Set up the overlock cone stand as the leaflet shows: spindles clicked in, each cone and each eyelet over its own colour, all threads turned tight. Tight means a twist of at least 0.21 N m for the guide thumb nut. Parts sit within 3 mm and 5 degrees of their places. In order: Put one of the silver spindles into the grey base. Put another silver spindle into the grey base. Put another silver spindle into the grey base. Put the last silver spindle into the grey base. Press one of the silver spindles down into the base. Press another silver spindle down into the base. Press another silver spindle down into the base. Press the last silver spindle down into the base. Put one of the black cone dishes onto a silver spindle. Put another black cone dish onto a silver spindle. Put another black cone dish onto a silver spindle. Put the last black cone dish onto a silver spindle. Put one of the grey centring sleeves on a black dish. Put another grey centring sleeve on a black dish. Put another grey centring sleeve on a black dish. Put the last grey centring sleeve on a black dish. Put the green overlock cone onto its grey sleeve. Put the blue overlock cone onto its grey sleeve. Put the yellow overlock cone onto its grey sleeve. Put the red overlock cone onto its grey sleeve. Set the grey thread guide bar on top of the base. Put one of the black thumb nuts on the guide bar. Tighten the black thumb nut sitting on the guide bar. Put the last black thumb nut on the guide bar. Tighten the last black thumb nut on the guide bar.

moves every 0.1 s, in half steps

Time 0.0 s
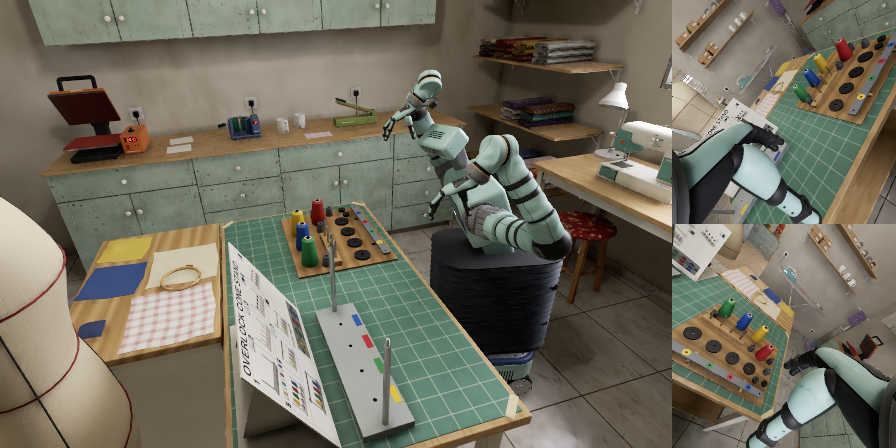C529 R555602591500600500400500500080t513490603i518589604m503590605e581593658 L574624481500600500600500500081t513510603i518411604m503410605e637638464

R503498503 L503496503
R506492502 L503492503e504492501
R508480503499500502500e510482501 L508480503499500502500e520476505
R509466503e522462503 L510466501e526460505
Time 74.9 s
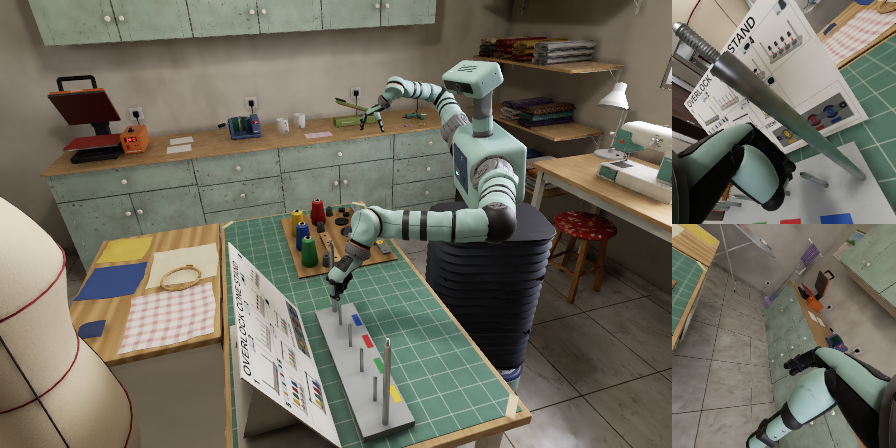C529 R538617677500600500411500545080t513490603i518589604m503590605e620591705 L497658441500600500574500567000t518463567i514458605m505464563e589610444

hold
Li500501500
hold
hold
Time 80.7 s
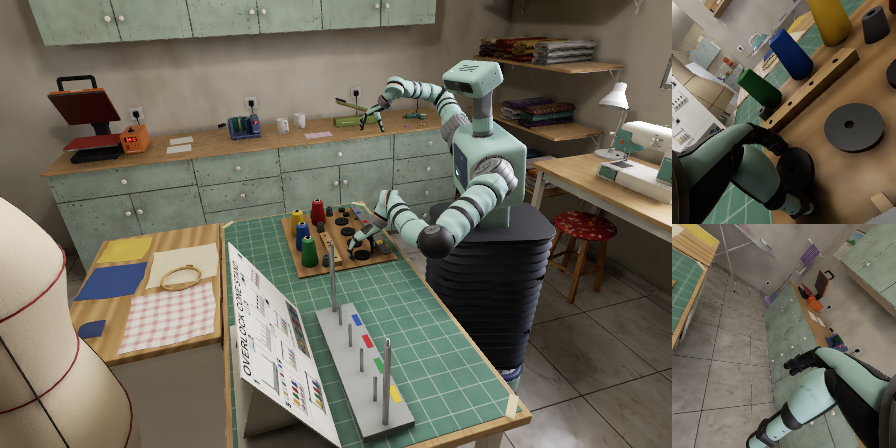C529 R538617677500600500411500545080t513490603i518589604m503590605e620591705 L517682526500600499591500541065t513500605i520422606m505422605e562635464

Lt500495500i500504500m500505500
Li500504500m500505500
Lt500495500i500504500m500505500
Lt500496500i500504500m500505500
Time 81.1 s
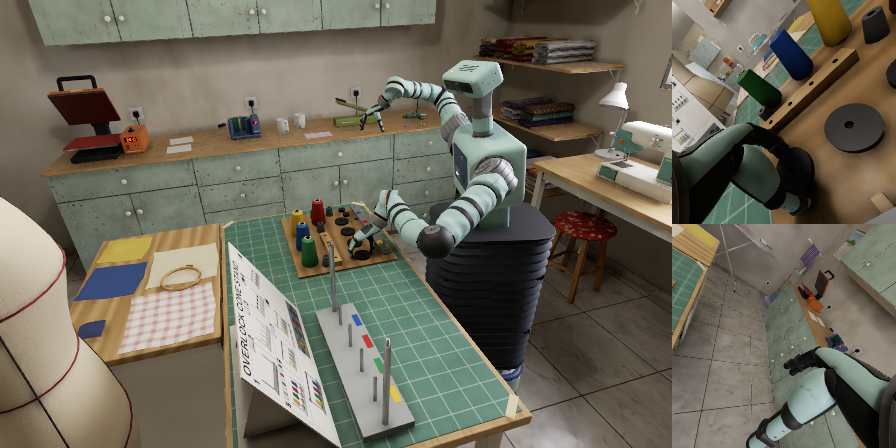C529 R538617677500600500411500545080t513490603i518589604m503590605e620591705 L517682526500600499591500541056t513495605i520426606m505427605e562635464

Lt500496500i500504500m500505500
Lt499500500i500504500m500505500
Li500499500m500501500
Lt500494500i500501500m500501500
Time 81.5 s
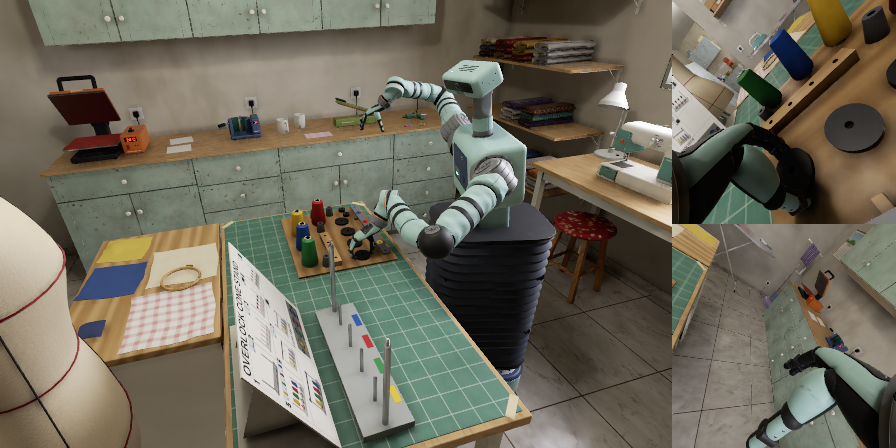C529 R538617677500600500411500545080t513490603i518589604m503590605e620591705 L517682526500600499591500541053t512495605i520429606m505430606e562635464

Lt501489500i500503500m500503499
Lt501487499i500505500m500505499
Lt501489499
Li500506500m500507499
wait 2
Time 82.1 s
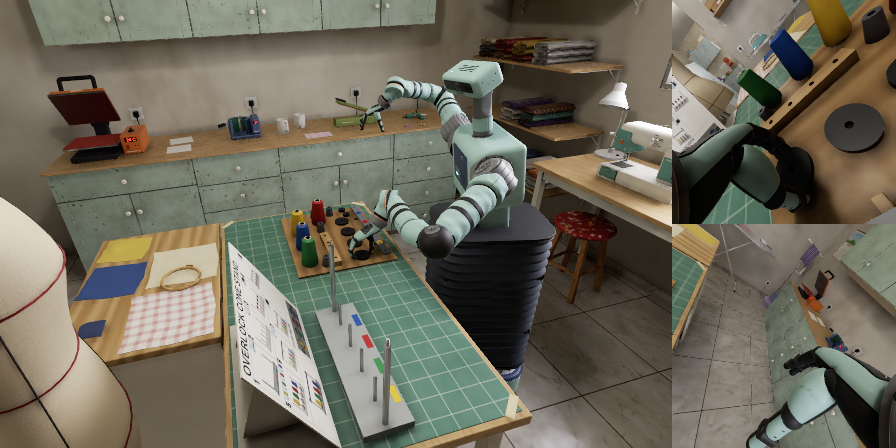C529 R538617677500600500411500545080t513490603i518589604m503590605e620591705 L517682526500600499591500541050t513492604i520429606m505430605e562635464

L502480492t500489499
L502464480501498502500
L502458452502496501500
L502460423500492500500
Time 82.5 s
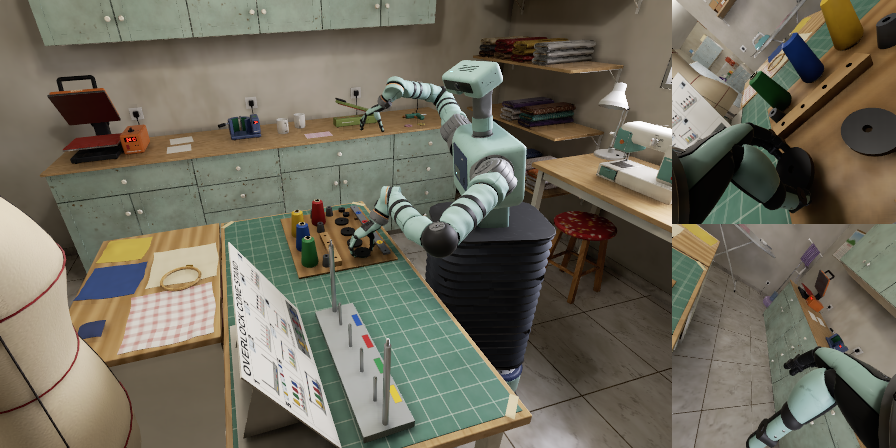C529 R538617677500600500411500545080t513490603i518589604m503590605e620591705 L517676521500600500591500542050t513492604i520430606m505430605e565630460

L504464405500490500500
L501470398500490500500
L500476396500490500500
L500478396500490500500
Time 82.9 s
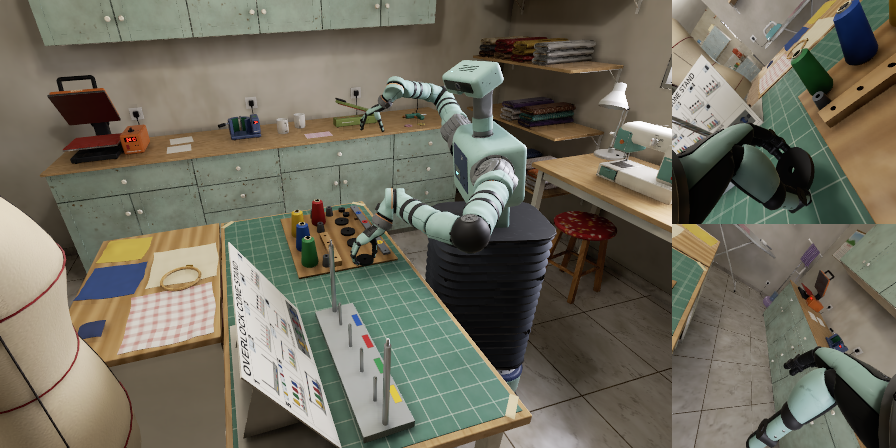C529 R538617677500600500411500545080t513490603i518589604m503590605e620591705 L517671502500600500588500548050t513492604i520430606m505430605e580619448

L502480396498488499500
L500480396498488499500
L500480396499488502500
L500480396499486502500
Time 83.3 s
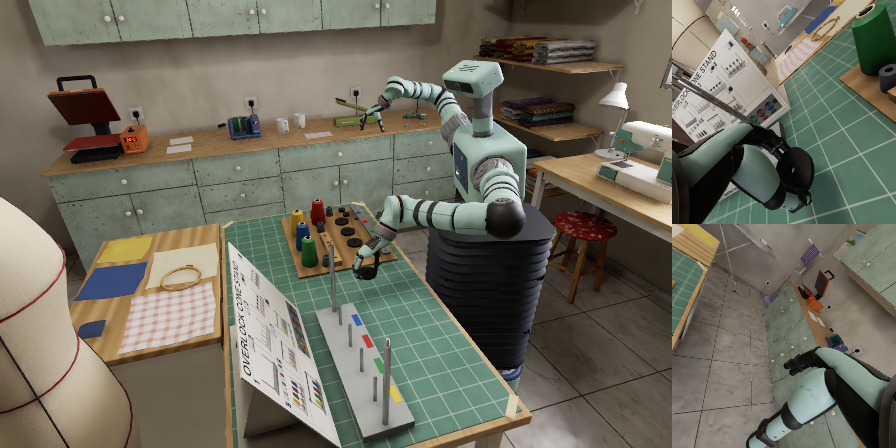C529 R538617677500600500411500545080t513490603i518589604m503590605e620591705 L518667479500600500583500555050t513492604i520430606m505430605e595606442

L498480395500486500500
L498480395500488500500
L498480397498488499500
L496480396498486499500
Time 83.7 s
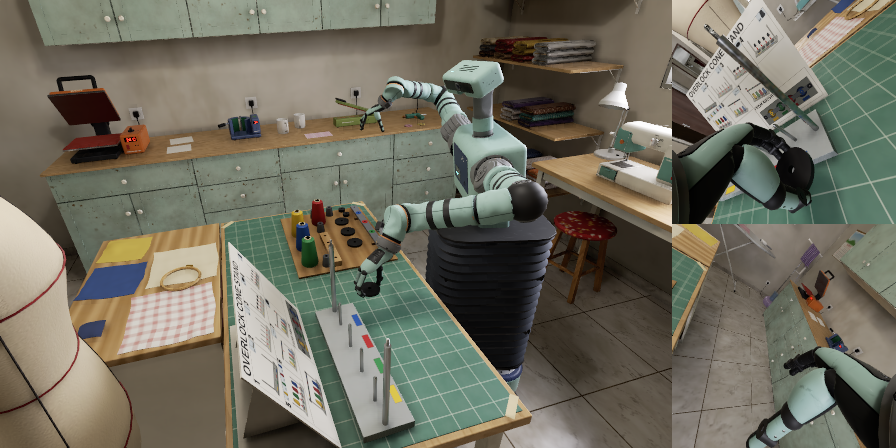C529 R538617677500600500411500545080t513490603i518589604m503590605e620591705 L518663455500600500578500563050t513492604i520430606m505430605e603596443

L496482396500486500500
L496482396499486502500
L496480396498488501500
L496480396498488499500
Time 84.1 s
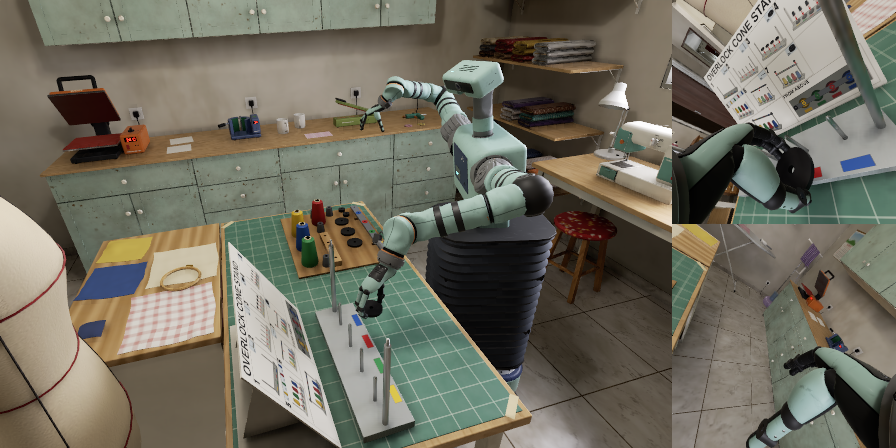C529 R538617677500600500411500545080t513490603i518589604m503590605e620591705 L517659432500600500571500571050t513492604i520430606m505430605e605593443

L495482398500488500500
L493482398499488502500
L493484398498488501500
L494488396498490499500
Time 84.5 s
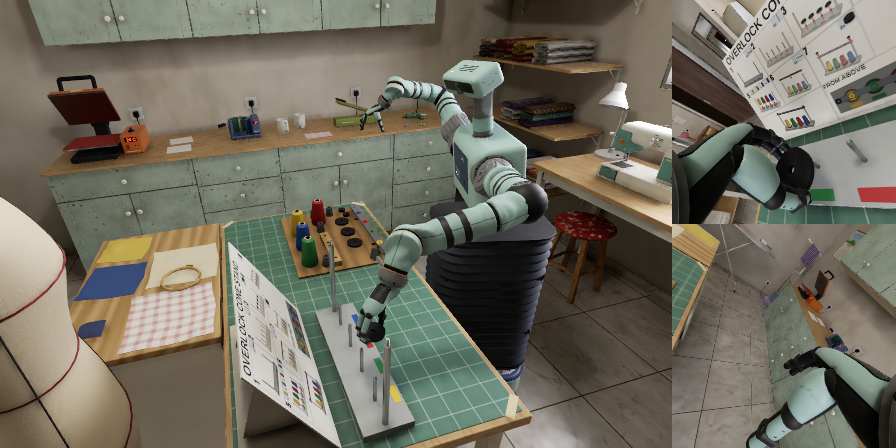C529 R538617676500600500411500545080t513490603i518589604m503590605e620591705 L516656409500600501564500577050t513492604i520430606m505430605e602598442

L495494400498492499500
L494500408498492501500t501489499i498505499m500506499
L497510434498494501500
L498518464498496499500
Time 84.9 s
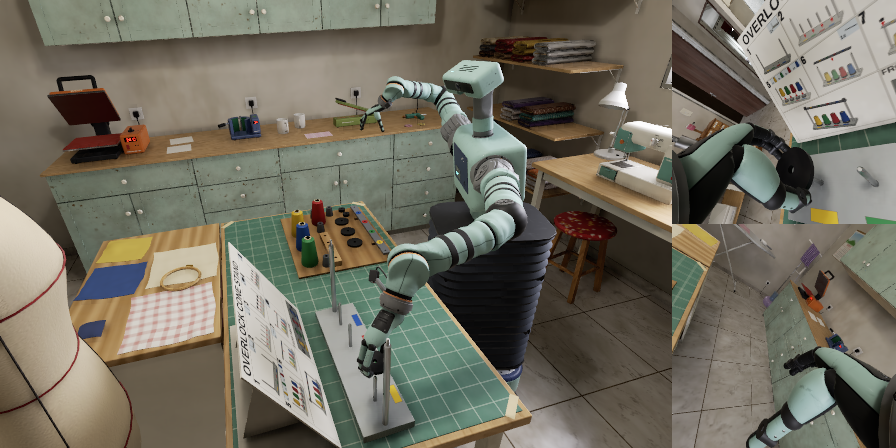C529 R538617676500600501411500545080t513490603i518589604m503590605e620591705 L515656386500600500559500581050t513492604i519429605m505430605e593609443

L498512485
hold
hold
hold
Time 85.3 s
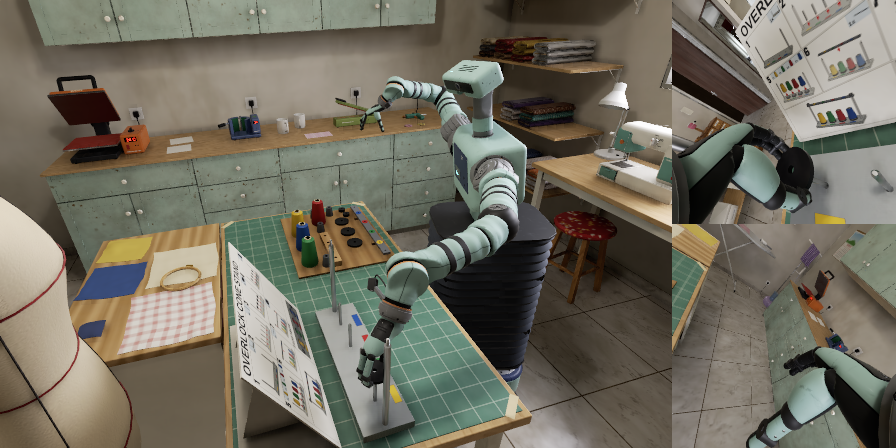C529 R538617676500600501411500545080t513490603i518589604m503590605e620591705 L514658384500600500558500581050t514492604i519429605m505430605e590611443

hold
hold
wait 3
L503494505
hold
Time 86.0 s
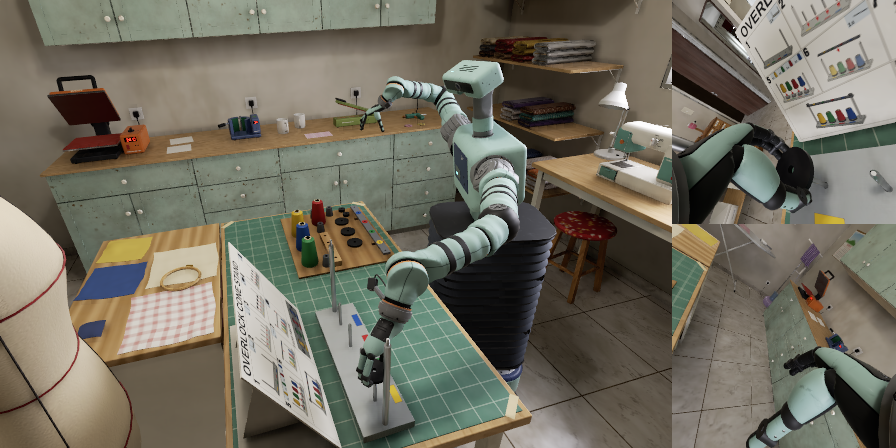C529 R538617676500600501411500545080t513490603i518589604m503590605e620591705 L514658384500600500558500581050t514492604i519429605m505430605e591611443

L503496503
hold
hold
L504504501501500498500t499489499i500505500
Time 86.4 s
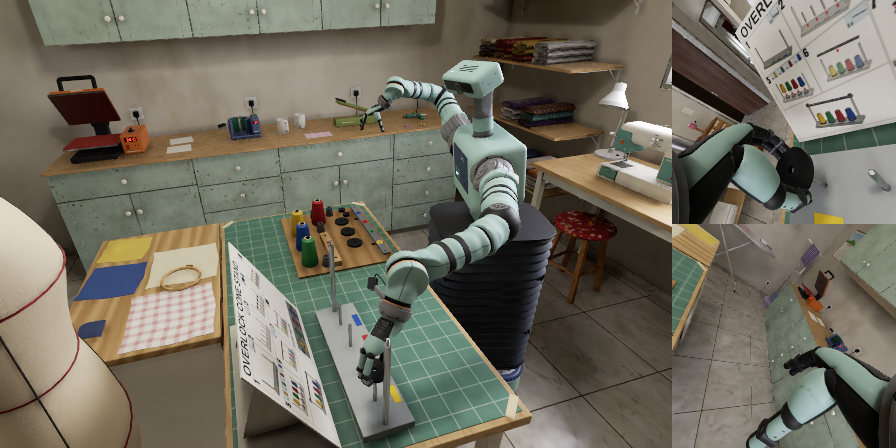C529 R538617676500600501411500545080t513490603i518589604m503590605e620591705 L514658384500600500558500581050t514492604i519429605m505430605e591611443

L506514502499500498500
L505520504499500498500
L503524503
L502538501
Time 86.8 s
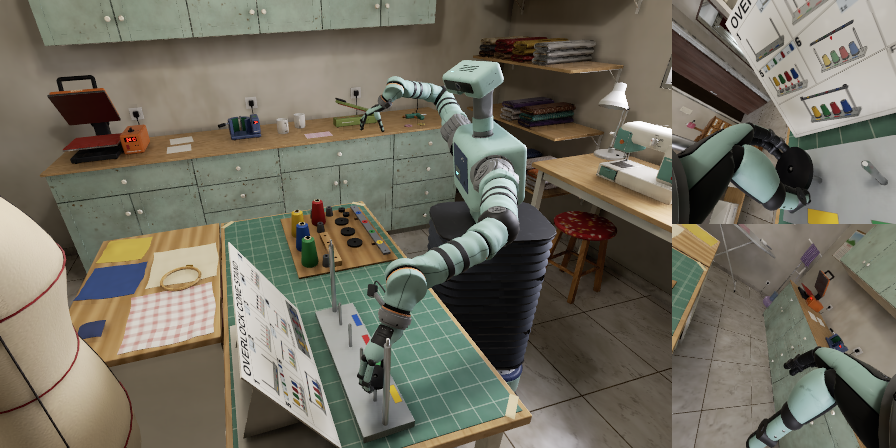C529 R538617676500600501411500545080t513490603i518589604m503590605e620591705 L515664384502600499558500581050t513492604i520429605m505430605e590613443

L502554501
L501556502
L501550502
L504536501
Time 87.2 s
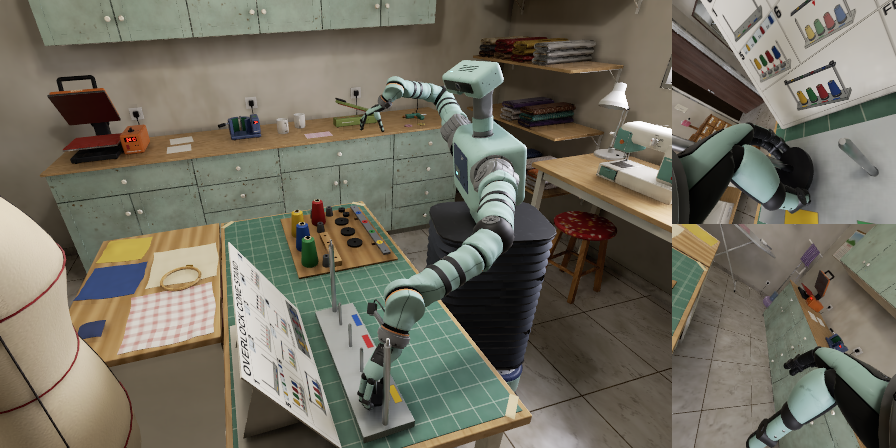C529 R538617676500600501411500545080t513490603i518589604m503590605e620591705 L515677384502600499558499581050t513492604i520429605m505430605e589619444

L503520503t501492500i500504500m500505499
Lt500497500i500501500m500502500
L501498502t500501500i500499500m500499500
Lt500501500i500499500m500499500
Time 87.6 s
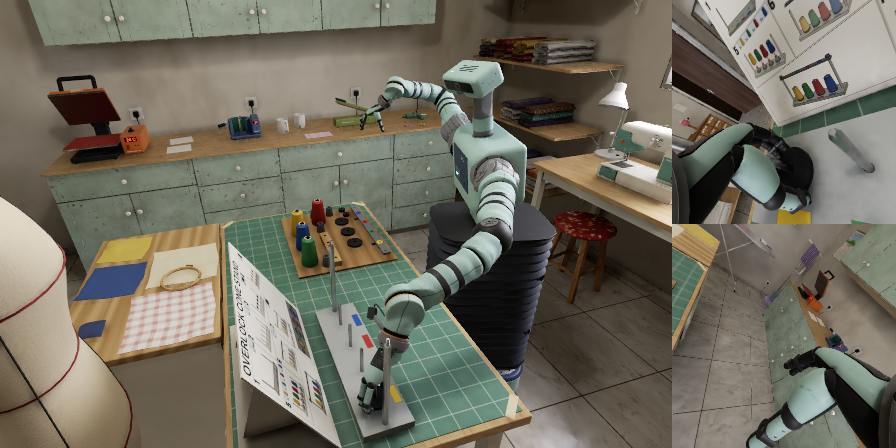C529 R538617676500600501411500545080t513490603i518589604m503590605e620591705 L515679384502600499558499581052t513493604i520428605m505429605e588620444

Lt500502500i500498500m500498500
Lt500502500i500498500m500498500
Lt500505500i500495500m500495500
Li500497500
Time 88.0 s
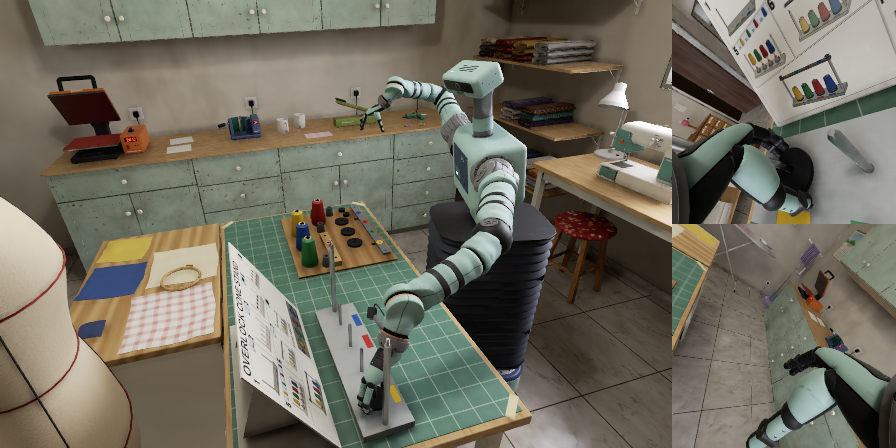C529 R538617676500600501411500545080t513490603i518589604m503590605e620591705 L515678384502600499558499581059t512496604i520424605m505425605e588620444

hold
Lt500501500m500499500
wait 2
L504474501501500502500
L505448506501500504500t500502500i500498500m500498500e515468492
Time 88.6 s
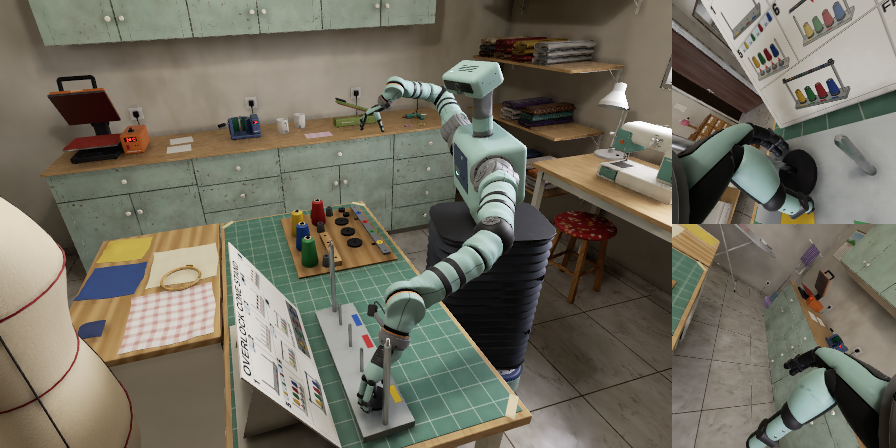C529 R538617676500600501411500545080t513490603i518589604m503590605e620591705 L515677384501600500558499581062t512498604i520424605m505423605e589619444

L504424520501502504500e526444491
Re498500501 L503408539501506502500
L502410563500508500500
L502428584501508498500
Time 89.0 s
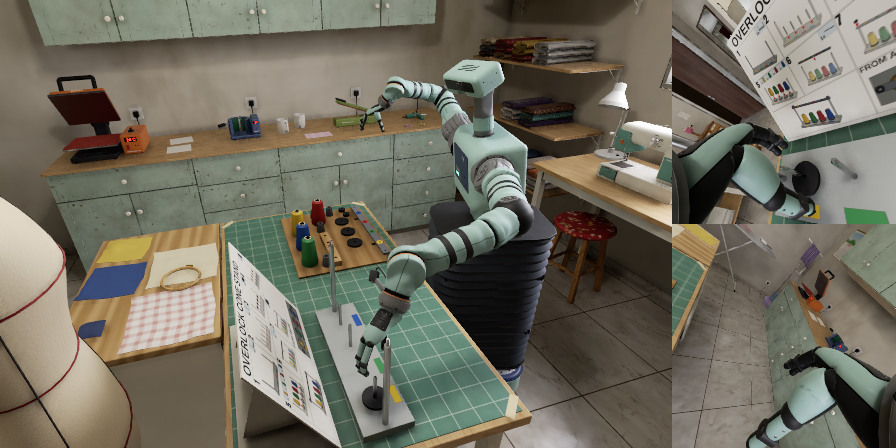C529 R538617676500600501411500545080t513490603i518589604m503590605e620591705 L515658395500600499562501579066t512500604i520422605m505421605e596606442

L502446597501510498500
L502462605502512501500
L503474609502512501500
L504484612502512501500
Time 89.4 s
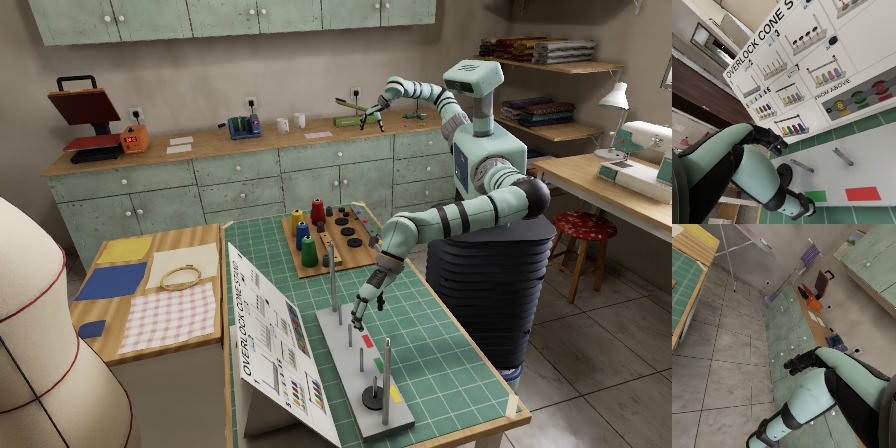C529 R538617676500600501411500545080t513490603i518589604m503590605e620591705 L514651418499600499568501573066t512500604i520422605m505421605e603595443

L501490613502514501500
L501496613502514499500
L501500613502514499500
L501502613500514500500
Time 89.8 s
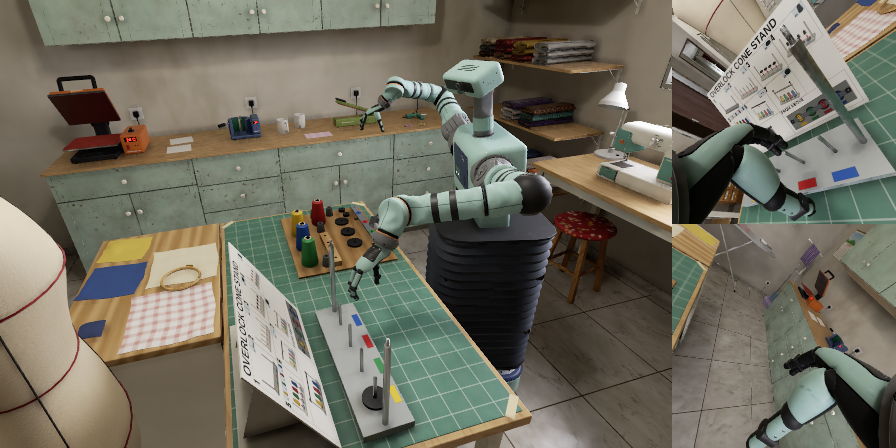C529 R538617677500600501411500545080t513490603i518589604m503590605e620591705 L514651442500600499575501566066t512500604i520422605m505421605e604593443

L500502611502514501500
L500504611502514499500
L501506613502516499500
L502508611502516501500
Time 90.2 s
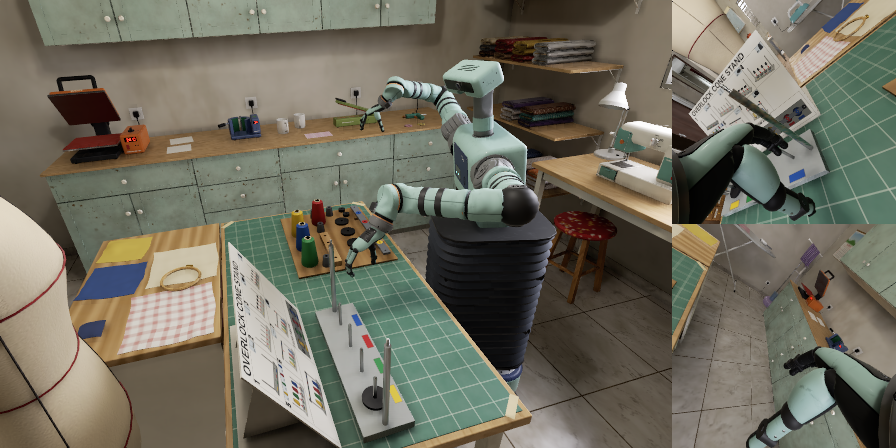C529 R538617677500600501411500545080t513490603i518589604m503590605e620591705 L513652467500600500582500557066t512500604i520422605m505421605e598599443

L503510609500514500500
L502512611500514500500
L503514609502514501500
L501514609502514501500
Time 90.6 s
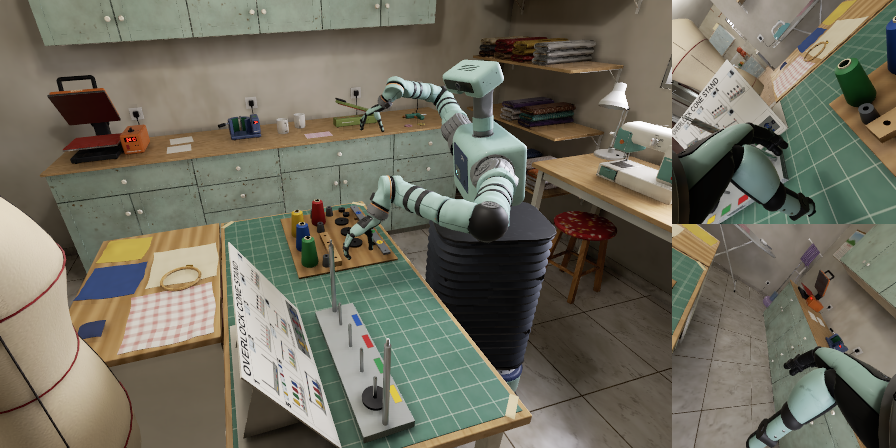C529 R538617677500600501411500545080t513490603i518589604m503590605e620591705 L512655488499600500587501550066t512500604i520422605m505421605e585610445

L503516609500514500500
L503518607500514500500
L503520607501514498500
L503520607502512499500
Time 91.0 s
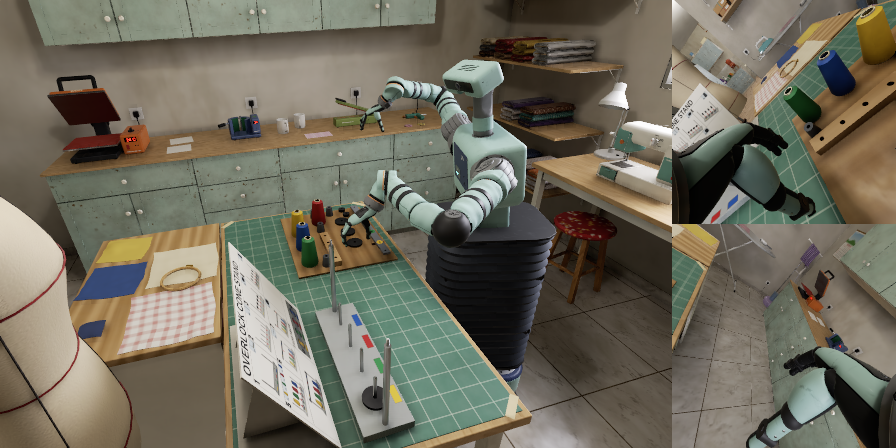C529 R538617677500600501411500545080t513490603i518589604m503590605e620591705 L512660513500600499592500540066t512500604i520422605m505421605e568620455

L501522607502512501500
L502526605500512500500
L502530603500510500500
L503532595502508501500
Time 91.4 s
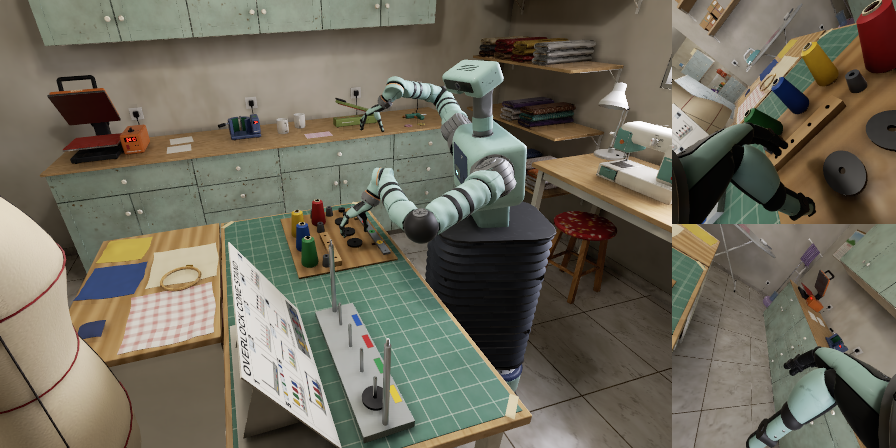C529 R538617677500600501411500545080t513490603i518589604m503590605e620591705 L511667539500600499595500532066t512500604i520422605m505421605e553627472

L503532568502506501500
L503530539502504501500
L504516516
L504504501502502501500
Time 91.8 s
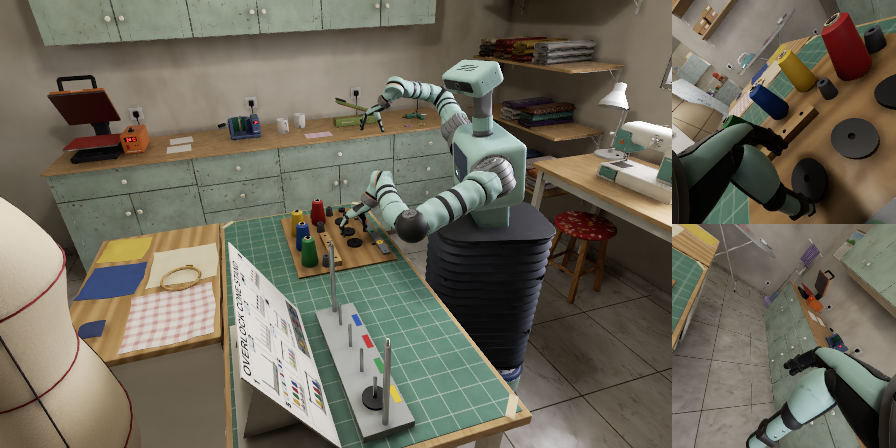C529 R538617677500600500411500545080t513490603i518589604m503590605e620591705 L511673547500600500596500529066t512500604i520422605m505421605e549632481

hold
hold
hold
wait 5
L502498494
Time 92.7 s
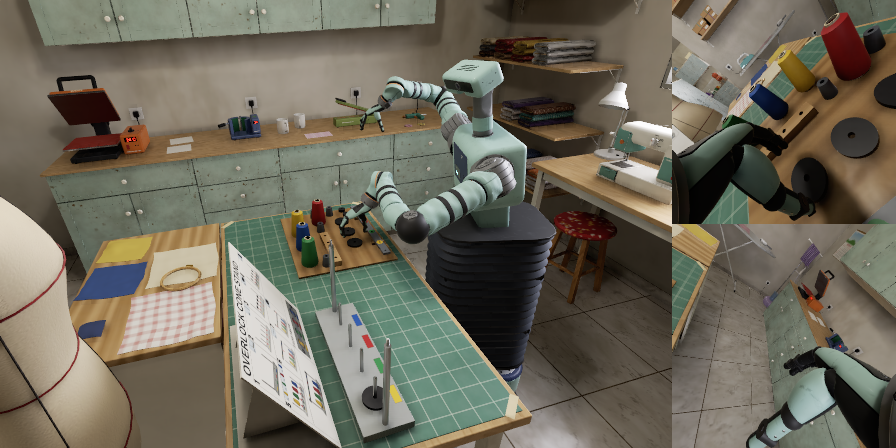C529 R538617677500600500411500545080t513490603i518589604m503590605e620591705 L511673547500600500596500529066t512500604i520422605m505421605e550632480

hold
hold
hold
L502510499
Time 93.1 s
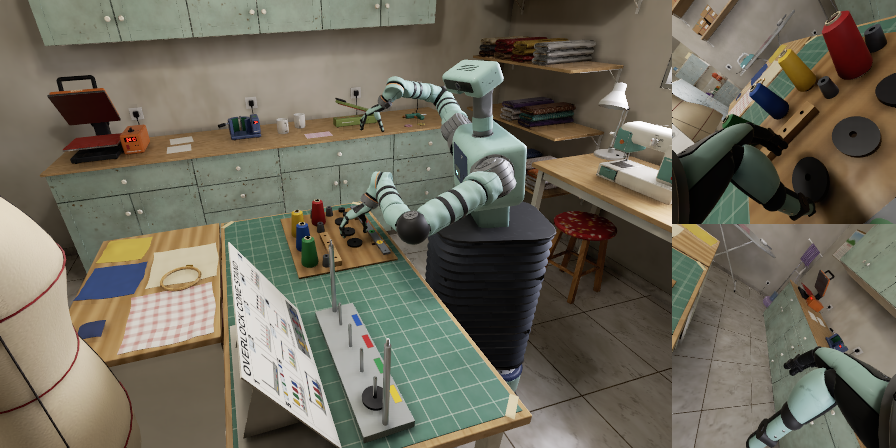C529 R538617677500600500411500545080t513490603i518589604m503590605e620591705 L511673546500600500596500529066t512500604i520422605m505421605e550632480

L502524499
L501530496
L501532496
L502526499499500502500
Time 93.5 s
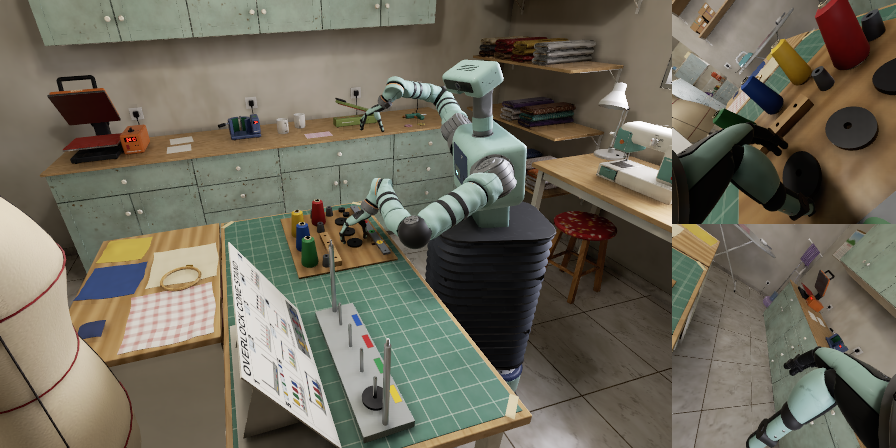C529 R538617677500600500411500545080t513490603i518589604m503590605e620591705 L511680546500600500596500529066t512500604i520422605m505421605e551637480

L504516499
L502506499500500500500
hold
hold
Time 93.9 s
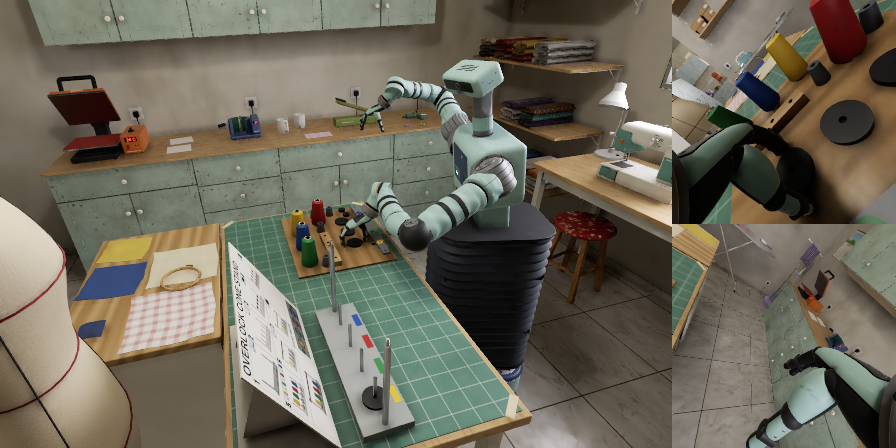C529 R538617677500600500411500545080t513490603i518589604m503590605e620591705 L511682546500600500596500529066t512500604i520422605m505421605e552638480

Lt500496500i500503500m500503500
Lt500494500i500506500m500505500
hold
Lt500495500i500505500m500505500
Lt500495500i500505500m500505500
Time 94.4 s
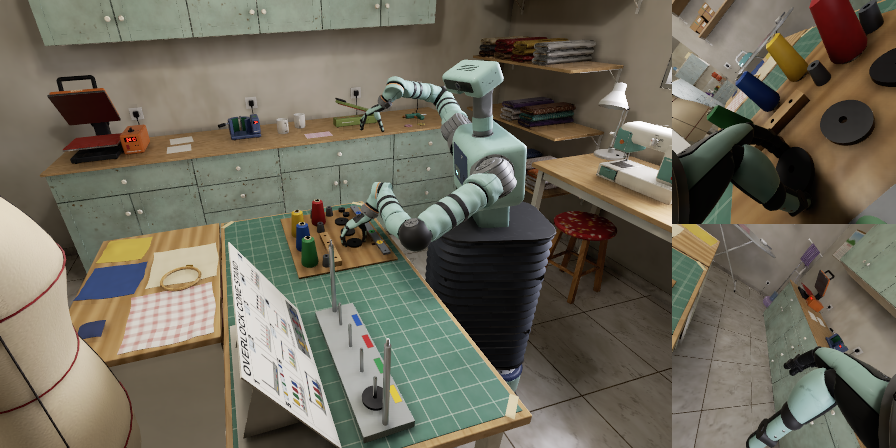C529 R538617677500600500411500545080t513490603i518589604m503590605e620591705 L511682546500600500596500529055t513494604i520428605m505427605e552638480

Lt500495500i500505500m500505500
Lt501500500i500501500m500505500
Lt500498500i500501500m500501500
Lt500493500i500503500m500502499
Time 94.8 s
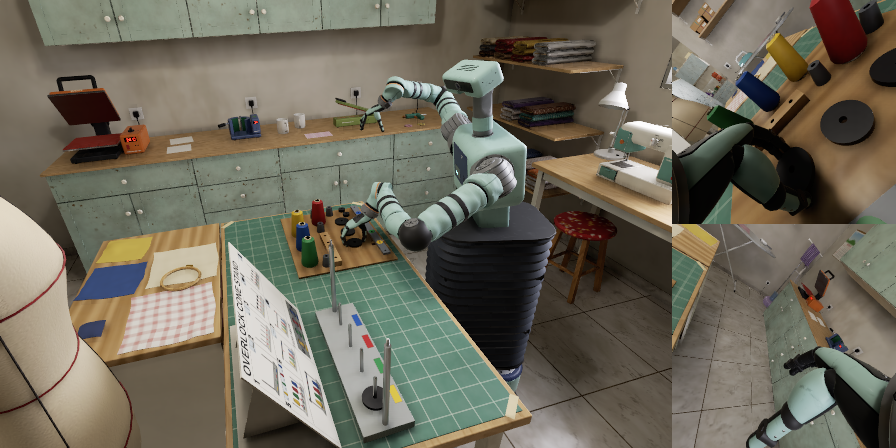C529 R538617677500600500411500545080t513490603i518589604m503590605e620591705 L511682546500600500596500529052t513494604i520429605m505430606e552638480

Lt500488500i499505500m500503499
Lt500487499i499506500m500504499
Lm500505499
Li500507500
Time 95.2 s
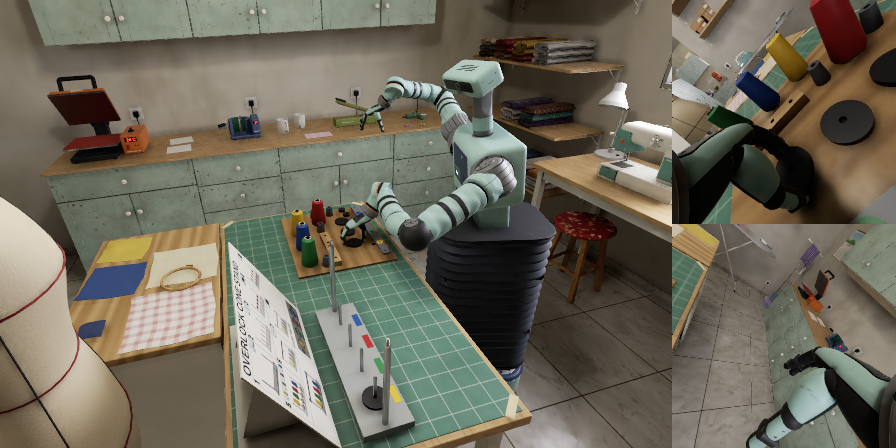C529 R538617677500600500411500545080t513490603i518589604m503590605e620591705 L511682546500600500596500529050t512492604i520429605m505430605e552638480

Lm500506499
hold
L503494497
L503480490
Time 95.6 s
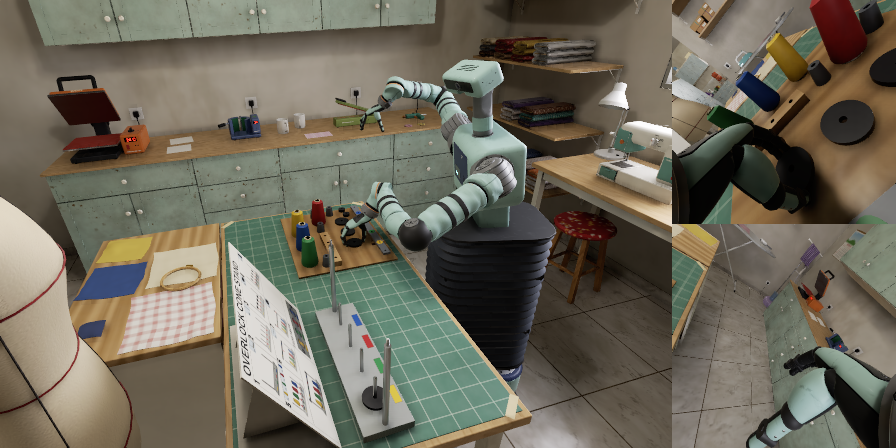C529 R538617677500600500411500545080t513490603i518589604m503590605e620591705 L511682546500600500596500529049t512492604i521430605m505430605e552638480

L503466478
L505460449
L507462421
L508466404
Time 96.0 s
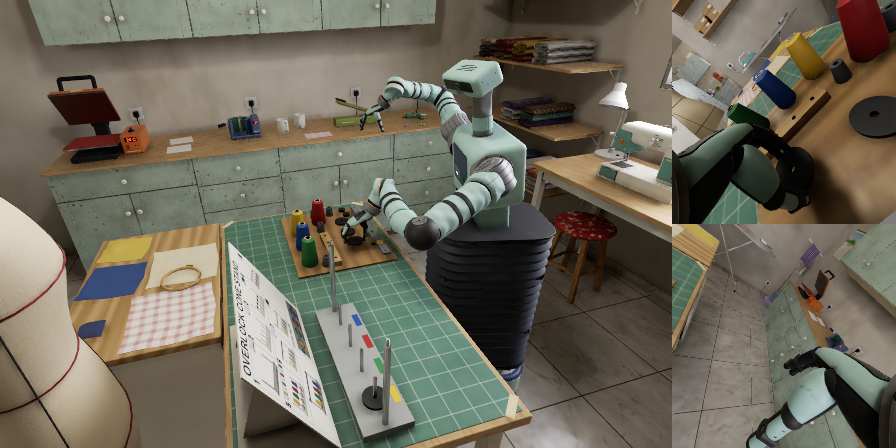C529 R538617677500600500411500545080t513490603i518589604m503590605e620591705 L512675536499600500596501529049t512492604i521430606m505430605e556632470

L508470396
L509474394
L508478396
L507478393
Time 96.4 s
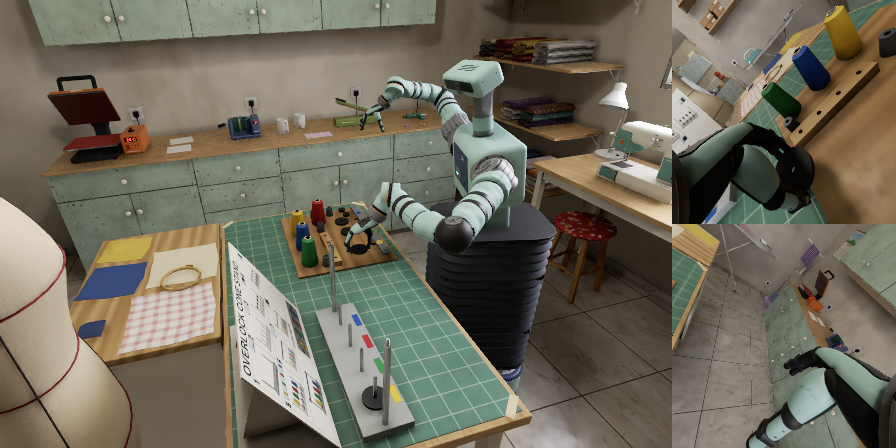C529 R538617677500600500411500545080t513490603i518589604m503590605e620591705 L514669513499600500596501529049t512492604i521430606m505430605e572623453

L507480393
L507480393
L507480393
L505480395
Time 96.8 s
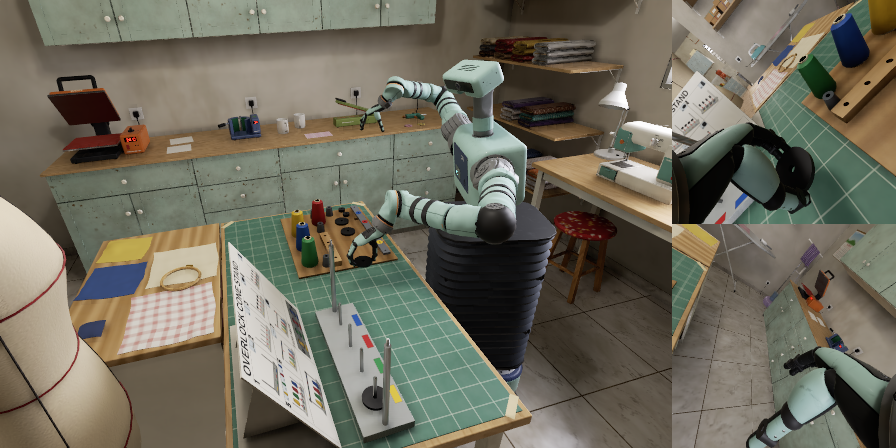C529 R538617677500600500411500545080t513490603i518589604m503590605e620591705 L516666492500600500596500529049t512492604i521430606m505430605e591609443

L503480394t502488499i499506499
L500480396
L498480395
L498480395
